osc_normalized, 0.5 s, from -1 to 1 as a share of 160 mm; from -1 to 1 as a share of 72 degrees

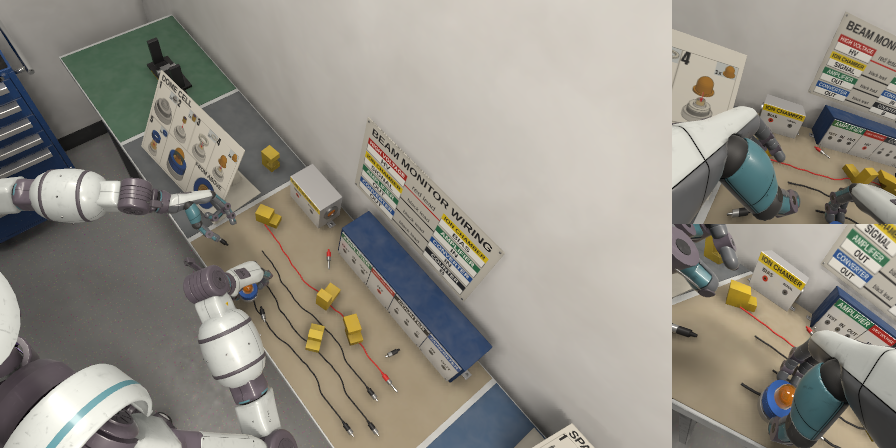R 509 -115 923, -1 0 -100, 93 -36 -1, 53, tips 21 20 153, 35 93 155, 9 93 154. L 591 27 1029, -5 -78 -63, -100 7 0, 29, tips 21 -24 153, 22 -92 155, 9 -54 92. Camera 116 -538 2293, 46 21 -86, 53 -85 8

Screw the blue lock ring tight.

[0.000, 0.005, 0.009, 0.004, 0.001, 0.306, -0.04, 0.006, -0.002, -0.001, -0.006, 0.028, -0.006, 0.000, 0.028, 0.001, 0.000, 0.001, 0.000, 0.000, 0.000, 0.000, 0.50, 0.000, 0.000, 0.000, 0.000, 0.000, 0.000, 0.000, 0.000, 0.000]
